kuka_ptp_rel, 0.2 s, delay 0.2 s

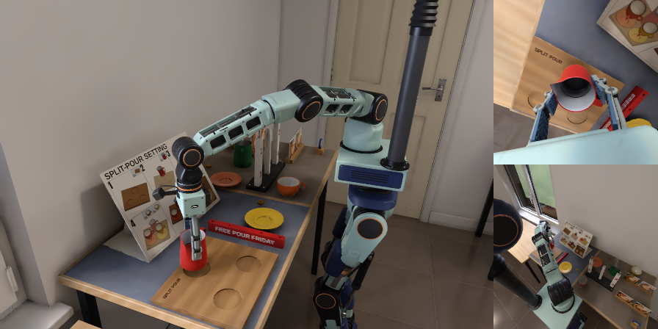R joints -63 72 -26 41 25 70 6, 439 553 104, 1 -1 -100, 63 -77 1, 72. Torso joints 438. Base. Camera 38 1292 734, 29 -86 -42, -95 -32 1

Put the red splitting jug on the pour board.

PTP_REL {A1 -0.22, A2 0.29, A3 0.27, A4 1.17, A5 0.06, A6 -1.40, A7 -0.18}
GRIP(60.4)
